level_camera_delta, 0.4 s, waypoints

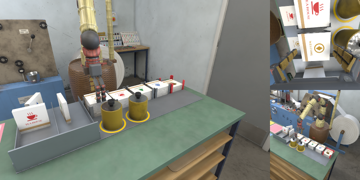R -197 366 692, 0 100 0, 51 1 -86, 132. Base. Camera 456, 0 43 90, 100 -1 0

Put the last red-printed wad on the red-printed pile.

R436446457515548515500
